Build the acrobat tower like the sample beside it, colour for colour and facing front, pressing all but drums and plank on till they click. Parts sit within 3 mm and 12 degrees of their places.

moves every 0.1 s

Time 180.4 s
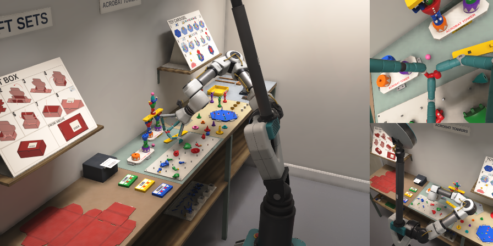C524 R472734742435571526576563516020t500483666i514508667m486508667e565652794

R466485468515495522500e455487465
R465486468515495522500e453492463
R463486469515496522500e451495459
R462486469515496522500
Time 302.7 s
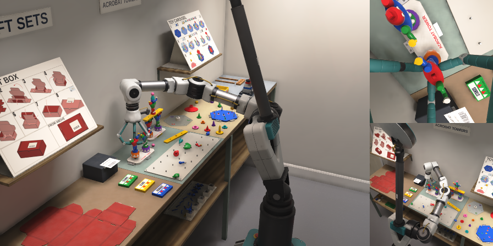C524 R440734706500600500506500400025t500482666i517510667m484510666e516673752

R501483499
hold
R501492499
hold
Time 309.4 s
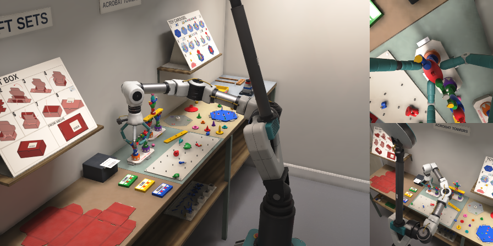C524 R441737705498600501494498600035t500476667i520512667m479512668e516677754

R501471498
R505473494500498500500
R510478490501494499500
R519485482502489499500
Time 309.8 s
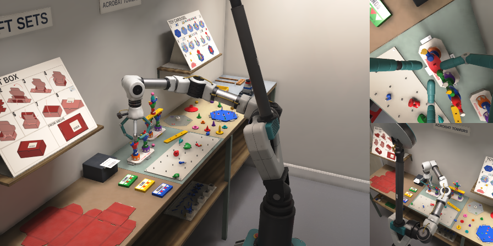C524 R443729704498600502491498600035t500476667i520512667m479512668e516673752

R527493474503485498500t500502500i499499500m502499500
R535501467504480497500t500503499i497498499m503498499
R540506462504477496500t500501500i499500500m501500500
R543510459504475496500
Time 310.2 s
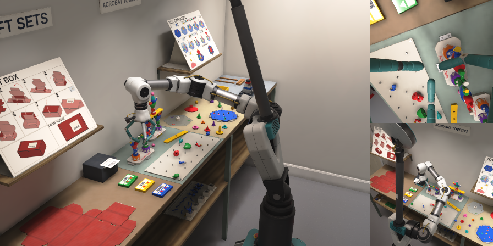C524 R453729694500600505471495595031t500478667i519511667m481511667e516671751

R545513458504474496500
R545515458504474495500
R545517458503474495500e494500484
R545518458503475494500e495496482
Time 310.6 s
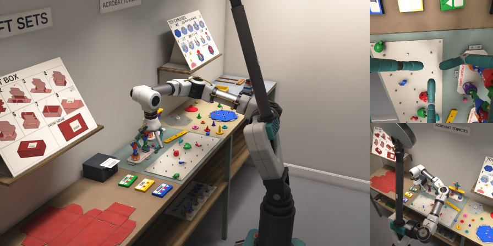C524 R466734682503599510446493584032t500478667i519511667m481511667e515672748

R545519458503475494500e495496480
R546520459503475494500
R545522460503475493500
R542524463502476493500
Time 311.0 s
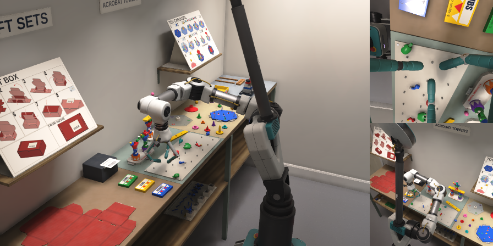C524 R480740670506599514425495566032t500478667i519511667m481511667e513671741

R538524467502479494500
R530524476501484495500
R522522484501489497500
R513515491
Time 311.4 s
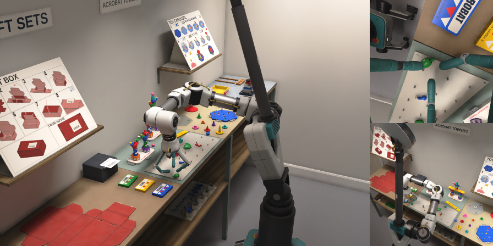C524 R489748663508598517415498552032t500478667i519511667m481511667e511675736

hold
R503503497
hold
hold
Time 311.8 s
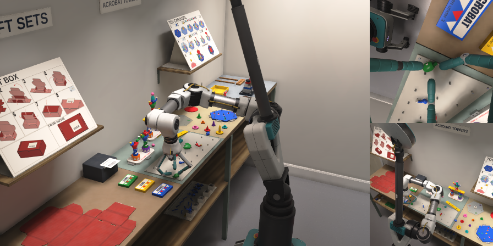C524 R490749662508598517414498551032t500478667i519511667m481511667e510677735

hold
R500494498501499500500
R500489497503499501500
R500489496506499503500
R501493495509500505500e502479480
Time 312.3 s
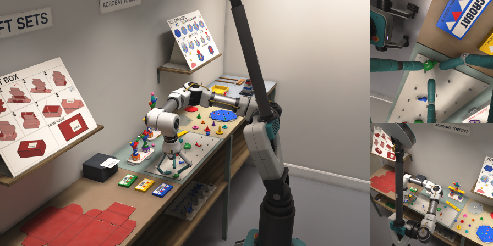C524 R490747662507598519414496550032t500478667i519511667m481511667e510675733

R502500497511500507500e503475475
R502507498512500507500
R502513501511499506500
R502518503508499504500
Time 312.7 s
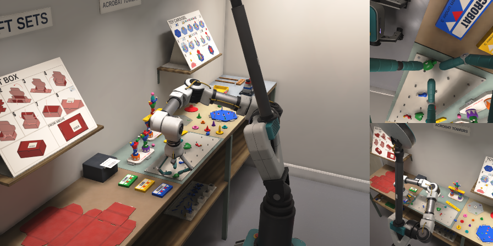C524 R490748662500595530414485549032t500478667i519511667m481511667e511668726

R501518505
R501517505e499504501
R500515505501500501500e499504503
R500512505
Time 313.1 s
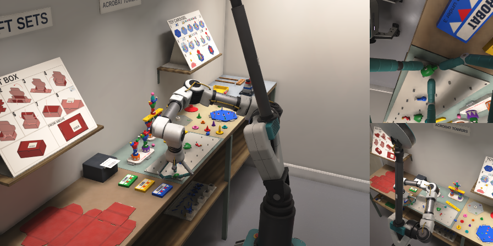C524 R489754664499594534414481548032t500478667i519511667m481511667e511669724

R501508503
hold
hold
Rt500502501i498499500m502499500
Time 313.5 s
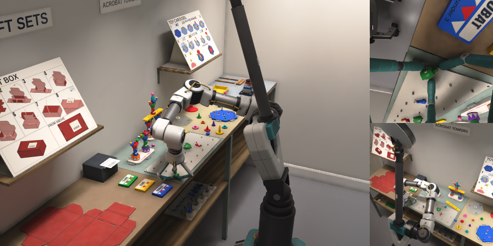C524 R489756665498594534414481548031t500479666i519511667m481511667e511670725

Rt500504501i496497500m504497500
hold
Rt500504501i496498500m504498500
Rt500500501i499500499m501500499
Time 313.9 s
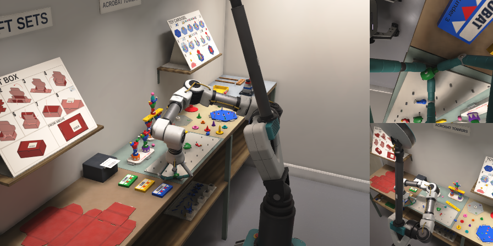C524 R490756665498594534414481548022t500483667i516509668m484509668e511670725

Rt500502499i496498498m504498498
Rt500502498i496497497m505497497
Rt500503498i495497498m505496497
Rt500502499i497498499m503497498
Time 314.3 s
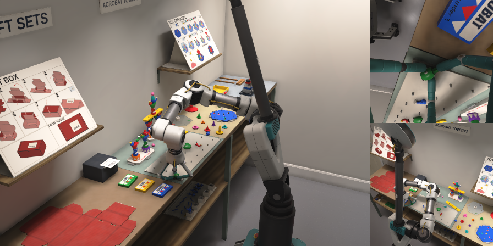C524 R489756665498594534414481548021t500484666i515508666m485509667e511670725

Rt500502500m503498499
hold
hold
R500496499t500502499m504497498
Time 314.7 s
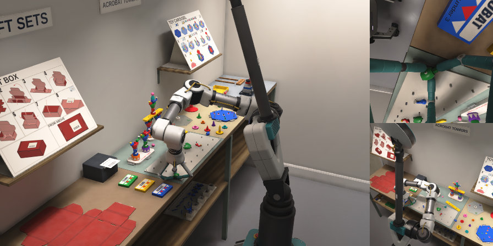C524 R489756665498594534414481548021t500484667i515508667m485509667e511670725

R500492500i497499499
R498485502
R496480507m503498499
R489479517499500500500
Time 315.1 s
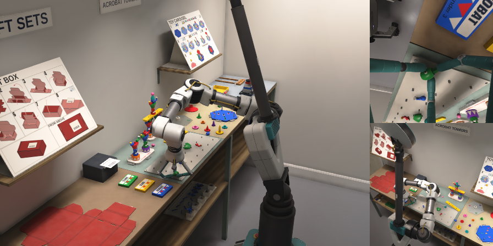C524 R489753666498594534414481548021t500484667i515509667m485509667e511668726

R482480528498500499500
R474485540497500499500
R468491548496500499500
R467499550497500499500
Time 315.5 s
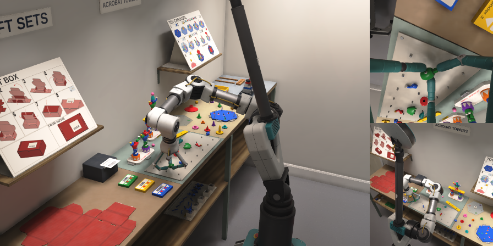C524 R482748676499595532414483548021t500484667i515509667m485509667e513667735

R470506546497500499500
R477513535
R485517523
R493520512
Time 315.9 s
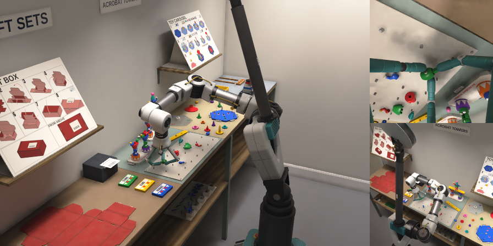C524 R474751688500596529414485549021t500484667i515509667m485509667e515670745

R497519505500500500500t500502499i498499499
R499514501t500501500i499500500m501499500
Rt500499500i501500500m499500500
Rt500498500i501501500m499501500
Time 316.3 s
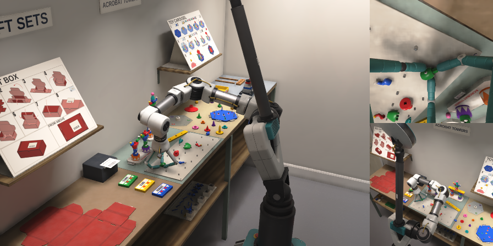C524 R473756689500596529414485549022t500483667i515509667m484509668e514673746

Rt500498500i502502500m498501500
hold
Rt500498500i502502501
Ri502502501
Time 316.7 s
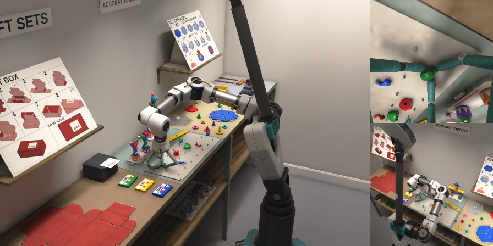C524 R473756689500596529414485549025t500482666i516509666m482510668e514673746

hold
Ri502502501
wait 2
R501495498t500499501i502502502
R501490496
R501485495
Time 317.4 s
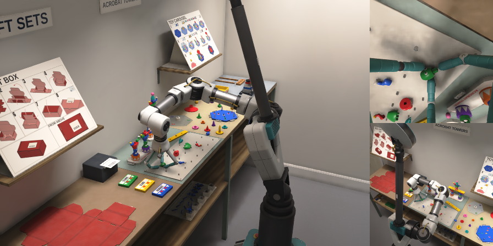C524 R473755689500596529414485549028t500480667i518511668m482510668e514672746

R501481493t500499500i501501500m499501500
R500478493498500499500t500498500i501500499
R499476494496500497500
R497477497491500495500
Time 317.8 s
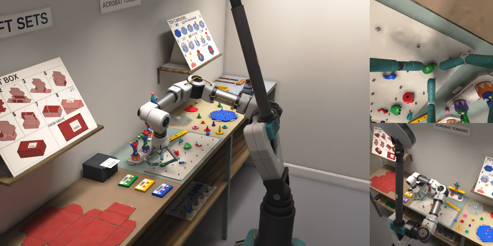C524 R473750687501596527414487549031t500478667i519511667m481511668e515670745

R497479500487500492500m500500499
R496485503483500490500
R495490506481500488500
R496498506480499488500
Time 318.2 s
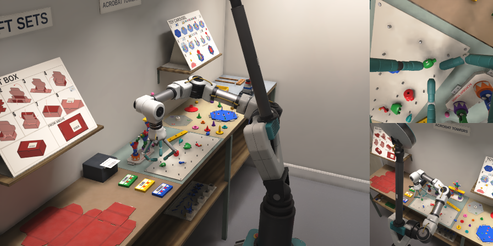C524 R473745687510599512413502550031t500478667i519511667m481511667e516673751

R497504506482499489500
R500511504486500492500e503525518
R502515502490500494500e502521513
R503513500
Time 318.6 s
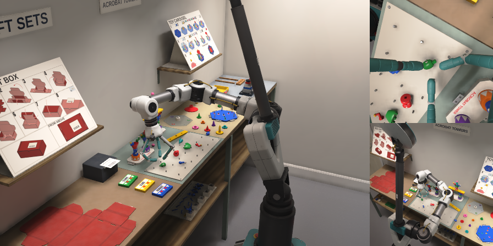C524 R473747688520598496414519547031t500478667i519511667m481511667e517680758

hold
hold
hold
hold
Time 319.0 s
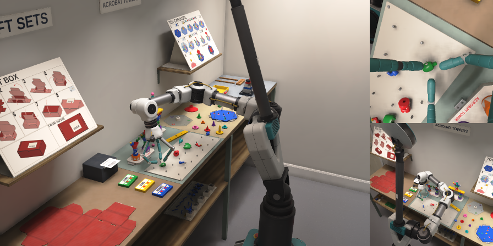C524 R473749688521597493414522547031t500478667i519511667m481511667e517682759

hold
R501501499498500499500
R501504499495501497500
R502509499492501495500
R503514499491501493500
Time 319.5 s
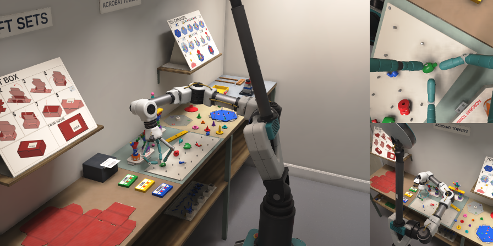C524 R474750687524597490415526547031t500478667i519511667m481511667e517684760

R504517498492501494500
R505518497494501496500
R504513497
hold
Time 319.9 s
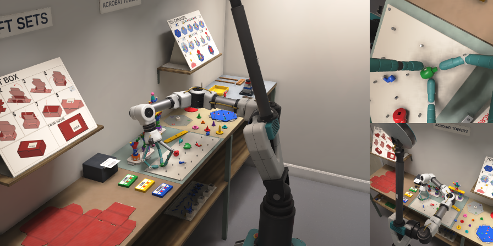C524 R475755686528594482417533545031t500478667i519511667m481510667e518691762

hold
Rt500502501i498499501m502500501
Rt500505501i496498501m504499501
Rt500505500i496498500m504499501
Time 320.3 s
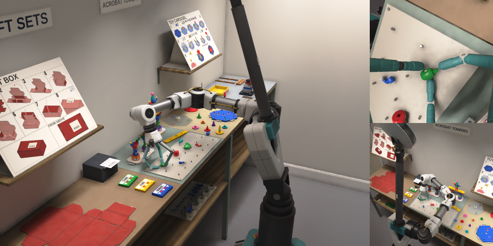C524 R475756686528594482417533545027t500480668i518509668m482509667e518691762

Rt500506500i495498500m505499501
Rt500500499i495498500m500501501
Rt500502499i498500499m502500500
R501501499t500505497i496498497m505498498
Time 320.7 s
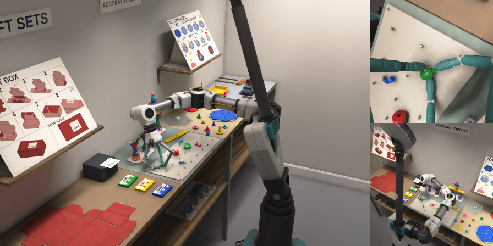C524 R475756686528594482417533545022t500482668i515508668m483508667e518691762

Rm506498497
Ri496498498m506498498
hold
hold
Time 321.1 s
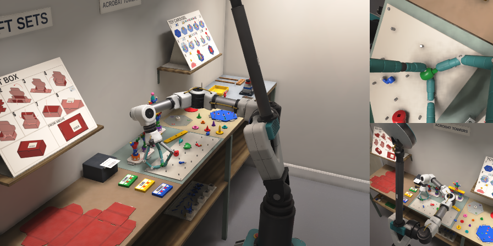C524 R475756686528594482417533545021t500484667i514508667m484508667e518691762

R500496499
R500492499
R500486501501501502500
R499481503503503504500t500503499i497499499
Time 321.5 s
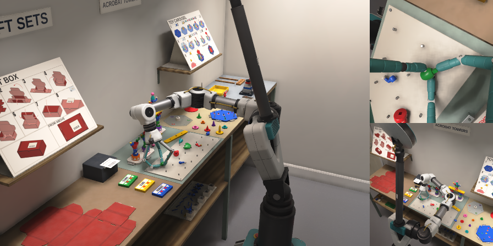C524 R475754686528594482417533546020t500484667i514508667m485509667e518690762

R498477506506505508500t500502499m504497498
R497476509508508511500
R496476512510510515500
R495476514511512518500i498499499
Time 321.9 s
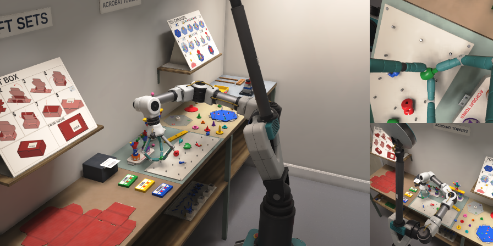C524 R473747690515598488418519554021t500484667i514508667m484509667e520683765

R494477515511513519500
R494478515510513520500e516467513
R494480515510513521500
R494481515509513521500
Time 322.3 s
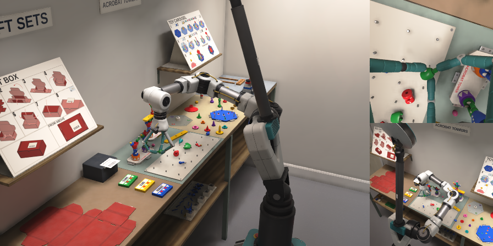C524 R470741696493600499425496566021t500484667i515508667m484509667e525673769

R494482515509513521500
R494483516508513522500
R494483515507513522500
R494484516506513523500
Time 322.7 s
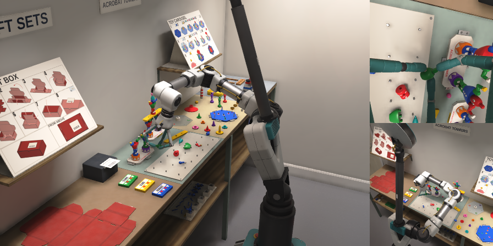C524 R466736702471595510438474574021t500484667i515508667m484509667e530665772

R494485515506513523500
R493485515505512523500m504496497
R493486516505512523500
R493486516504511524500i498500499
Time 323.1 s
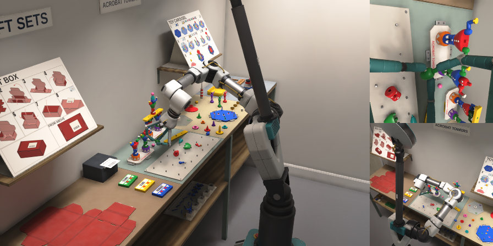C524 R463731707451585520457457579021t500484667i515508667m484508667e534659773

R493486516503511524500
R492487516503510525500t500503499i497499499
R492487516502510525500m505496497
R491487516502509525500i498499499
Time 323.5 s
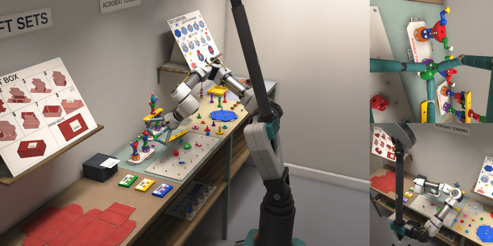C524 R459726713434569528479446582021t500484667i514508667m484508667e537655774

R491487516501509525500i497498499
R490487517501508526500t500504499
R490488517500508526500e499501501
R489488517500507526500t500504498e498502501
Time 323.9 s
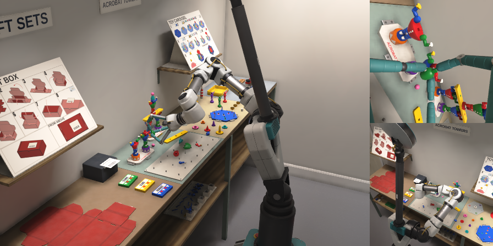C524 R455722720420549535501443582021t500484668i514508667m484508667e537654774

R487489518499506526500
R486489518499505526500
R485491517499504524500t500502499i499499499m504497498
R484492517499503522500
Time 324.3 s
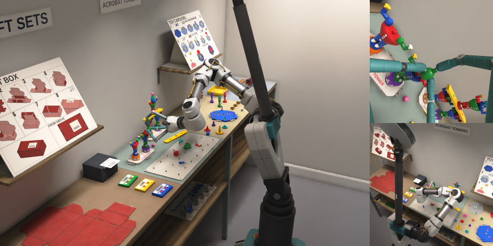C524 R450717726412528539520447582021t500484668i515508667m484508667e536656774

R485493514500502518500t500503499
R486495512500502513500
R490498508500501508500
R494498504
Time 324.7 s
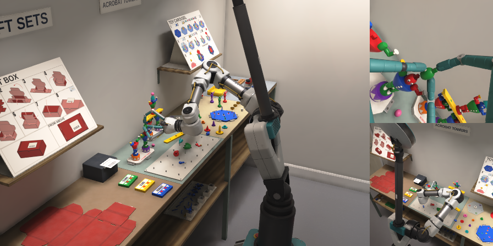C524 R445715730410516540528450582021t500484668i515508667m484508667e535659774

hold
hold
R500499499
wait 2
R500502498500499501500
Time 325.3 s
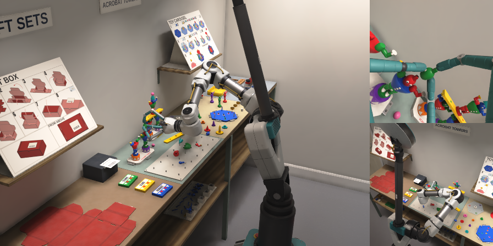C524 R445715730410515541529451582021t500484668i515508667m484508667e535660775

R499505497500498502500
R499508497e497503499
R500509497e496498495
hold
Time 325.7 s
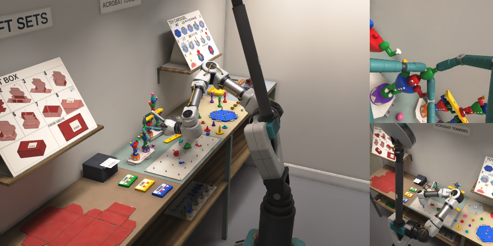C524 R444718730409513539528451583021t500484668i515508667m485509667e534661774

R501503498
Rt500503498i497500499
R500501499i496499499m503495497
Rt500504498m503494497
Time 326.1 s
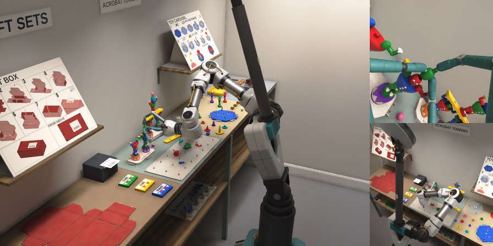C524 R445718730409513539528451582020t500484667i515508667m486510667e533659773

hold
Rt500503499i498499499m502495498
Rt500501500i499500500m501498500
Rt500499500i501500500m499500500
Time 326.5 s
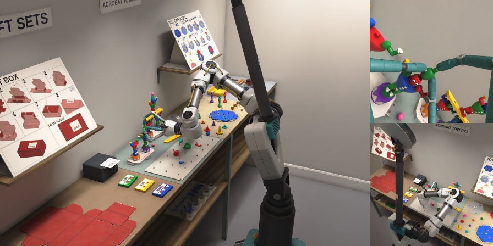C524 R445718729409513539528451582021t500484668i515509668m486510667e533659773

Rt500499500i501501500m499501500
Rt500498500i502501500m498501500
Rt500497500i502501500m497501500
Rm497500500
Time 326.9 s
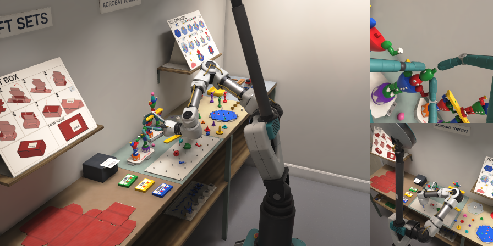C524 R445718729409513539528451583026t500481668i517510668m485512667e533660773

Rm497500500
hold
Rm497499500
hold
hold
